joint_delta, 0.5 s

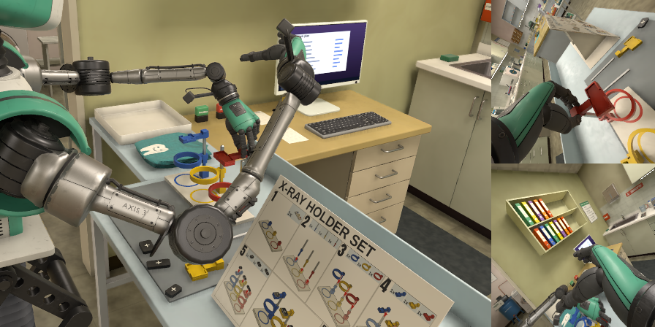R joints 60 35 -23 90 -74 51 -146, 560 -82 1353, -13 98 -16, 94 18 28, 96, tips 15 -12 123, 21 106 124, 4 106 125, -13 107 122, -28 104 102. L joints 78 24 -68 62 96 -66 -65, 616 50 1032, 26 -1 -97, 0 100 -1, 13, tips 15 -32 124, 24 -60 126, 7 -61 125, -10 -42 56, -22 -42 51. Torso joints 330. Base. Camera -86 -958 1614, 52 73 -45, 84 -54 8

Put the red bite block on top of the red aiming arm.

L494497500491497506510487t505474490i498514495m499512495r500500500l500500500 B500500500
